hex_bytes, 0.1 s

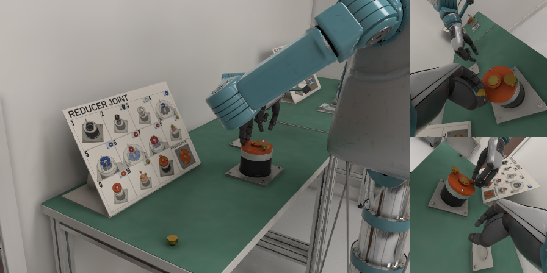R 227 485 1375, 0 100 0, -88 0 -47, 10, tips 16 29 124, 15 65 126, 7 43 74. L 135 468 1220, -1 100 -1, -32 -1 -95, 17, tips 16 -31 124, 23 -62 125, 6 -62 125. Base. Camera 589, 1 36 93, 100 -3 0

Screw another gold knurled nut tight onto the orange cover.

800800800800800800E3C8008008008008008008008008008008008008097F8A69FA47ED7F8800800800800800800800800800800
